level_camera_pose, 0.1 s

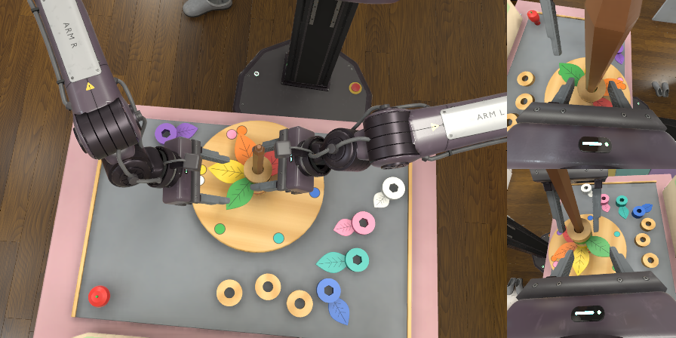R -57 849 186, 68 74 1, 2 0 -100, 68. L 13 860 212, -68 73 4, 5 0 100, 64. Base. Camera 1044, 0 97 24, 100 0 0
R486712297568574501502500400068 L503715303432573504505500600064 B500500500

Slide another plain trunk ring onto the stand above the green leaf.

L503715303432573504505500600068
